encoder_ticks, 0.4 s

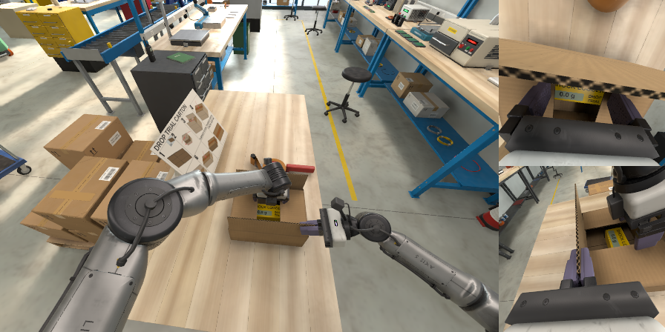R joints 2 58 -18 122 -69 43 -59, 405 -220 166, 28 90 -33, 95 -30 -2, 3. L joints 93 -13 -121 64 -86 56 62, 557 -162 116, 23 -7 -97, -30 -96 0, 94. Torso joints 358. Base. Head -12 50. Camera 235 -16 703, 63 -13 -77, -21 -98 0
2076,2712,1838,3434,1262,2538,1376,3,3107,1899,676,2777,1074,2690,2750,94,358,0,0,2048,1911,2617

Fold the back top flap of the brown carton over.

2166,2690,1786,3337,1361,2641,1520,0,3106,1899,675,2778,1073,2689,2752,94,358,0,0,2048,1910,2616
